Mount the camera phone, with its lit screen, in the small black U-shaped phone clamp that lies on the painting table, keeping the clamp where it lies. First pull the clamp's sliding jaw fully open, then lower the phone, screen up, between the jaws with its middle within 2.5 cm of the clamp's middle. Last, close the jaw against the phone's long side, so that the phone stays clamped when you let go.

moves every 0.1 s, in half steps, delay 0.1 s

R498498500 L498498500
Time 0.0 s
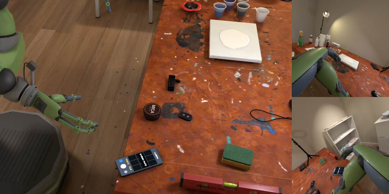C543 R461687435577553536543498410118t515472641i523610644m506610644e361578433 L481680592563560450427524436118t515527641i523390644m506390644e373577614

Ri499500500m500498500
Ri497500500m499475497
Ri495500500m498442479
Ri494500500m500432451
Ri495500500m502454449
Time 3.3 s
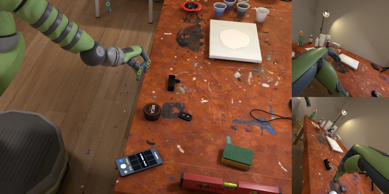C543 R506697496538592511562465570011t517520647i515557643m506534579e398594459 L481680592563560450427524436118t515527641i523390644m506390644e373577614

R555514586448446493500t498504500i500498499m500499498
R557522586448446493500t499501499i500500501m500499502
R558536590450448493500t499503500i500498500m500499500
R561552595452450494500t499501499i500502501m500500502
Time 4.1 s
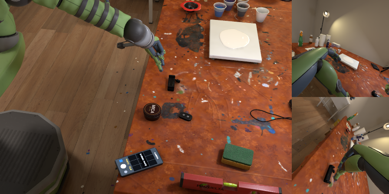C543 R524709521543590488519505598007t516525647i515559644m506535581e414617490 L481680592563560450427524436118t515527641i523390644m506390644e373577614

hold
hold
R500500502
hold
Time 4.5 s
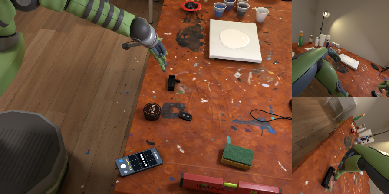C543 R526711523544589486515508599007t516525647i515559644m506535581e415621492 L481680592563560450427524436118t515527641i523390644m506390644e373577614

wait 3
R498496498t499498498m500499502
R497494495
hold
hold
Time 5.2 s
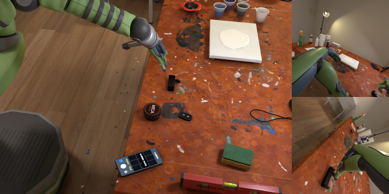C543 R526711523544589486515508599004t517527646i515559644m506534582e415621492 L481680592563560450427524436118t515527641i523390644m506390644e373577614

hold
R500500498
R507510495
R516524491
R523540489
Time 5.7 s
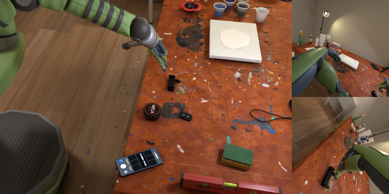C543 R527712523544589486515508599003t517528646i515559644m506534583e416622492 L481680592563560450427524436118t515527641i523390644m506390644e373577614

R528550485
R528554485
R525552487
R518548492
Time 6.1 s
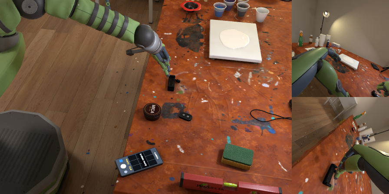C543 R531719521544589486515508599003t517528646i515559644m506534583e420630491 L481680592563560450427524436118t515527641i523390644m506390644e373577614

R511542494
R505536497
R501528496
R499520496t499492499i500503500m500500499
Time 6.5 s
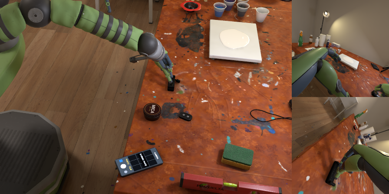C543 R533726520544589486515508599003t517528646i515559644m506534583e422635491 L481680592563560450427524436118t515527641i523390644m506390644e373577614

R497510495t499495499i499500500
R497504493t498489499i499506500
R498504491t498493499i500503501
R498504491t498486498i500509500m500500501
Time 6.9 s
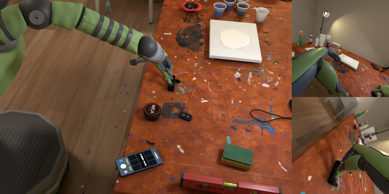C543 R533727520544589487515507599008t516524647i515560643m506534582e422635490 L481680592563560450427524436118t515527641i523390644m506390644e373577614

R496504491t498491499i500505501
R496504491t498484498i500511501
R496504491t498488498i500508502
R496504491t498482497i500514501
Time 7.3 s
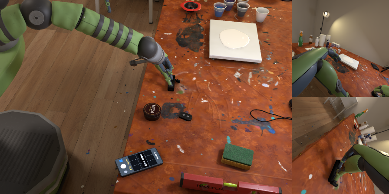C543 R533727519544589487515507599014t516519647i515563643m506533583e422635490 L481680592563560450427524436118t515527641i523390644m506390644e373577614

R496504491t498486497i500510501
R496504491t497480496i500515501
R496504491t497484496i500513501
R496504491t498478495i501518501
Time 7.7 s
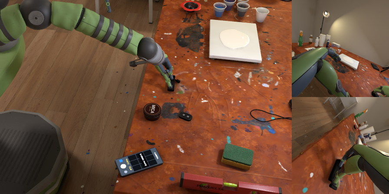C543 R533727518544589487515507599027t515510646i515570643m506533583e422634489 L481680592563560450427524436118t515527641i523390644m506390644e373577614

R496504491t498482495i501515501
Rt498478494i501520501
R496506491t498481495m500500499
R496506489t497475493i501524500
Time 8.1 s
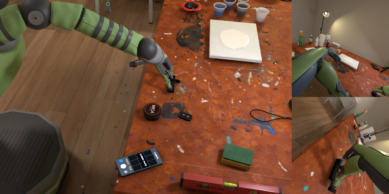C543 R533727517544589487515506599032t515506646i515574643m506534583e422634488 L481680592563560450427524436118t515527641i523390644m506390644e373577614

Rt497474493i501525501
Ri502526500
R496508491t498472491i502527500
Rt497471490i501528500m501500499
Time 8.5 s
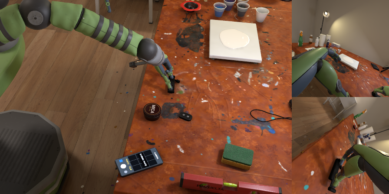C543 R533726517545589488515506599033t515507647i515576643m506533582e422633488 L481680592563560450427524436118t515527641i523390644m506390644e373577614

Rt497470489i501529500
Rt497468489i501530500
Rt497467488i501532500m500500499
Rt497466486i501533499
R495504495t497464485i501534499
R495500495t497465485i501532499
R497500495i501533499
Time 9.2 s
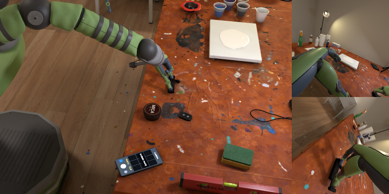C543 R533726517544589488515506599033t515507647i516576643m506534581e422633487 L481680592563560450427524436118t515527641i523390644m506390644e373577614

R497500497t498480493i500517502
R498500500t499495498i499501501
R498502502t500508501i500490499m500500496
R498502502t500521502i501479495
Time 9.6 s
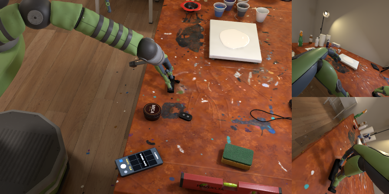C543 R533726517544589487515506599032t515507646i515573643m506534581e422633488 L481680592563560450427524436118t515527641i523390644m506390644e373577614

R497500503t501529501i502475492m500500496
R497498505t500519499i501488496m501500496
Rt498487497i498515505m500498503
R499498506t497477497i498521507
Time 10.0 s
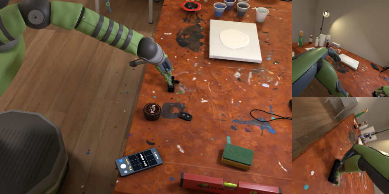C543 R533726517544589486515507599000t517531648i517550637m506537577e422634489 L481680592563560450427524436118t515527641i523390644m506390644e373577614

R499498506t498486498i499510505
Ri500504502m500499501
R497500505t499502500i500501501m501499501
R497500505t499506500i500497499
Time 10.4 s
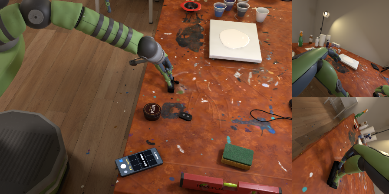C543 R533726518544589487515507599018t516515647i515563643m506535580e422634489 L481680592563560450427524436118t515527641i523390644m506390644e373577614

R499500506t499518501i501486496m501499498
R499498504t500532499i503474489m500500496
R500490502t500538496i503471486m500500496
R498474500t498490499i498513506m500498503
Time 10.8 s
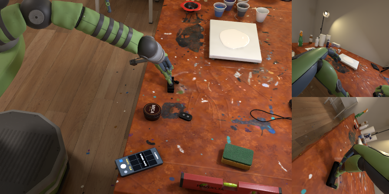C543 R533726519544589486515508599000t517534648i517546638m506536577e422634490 L481680592563560450427524436118t515527641i523390644m506390644e373577614

R498456500i498515506
R497448497
R497460497i499505501
hold
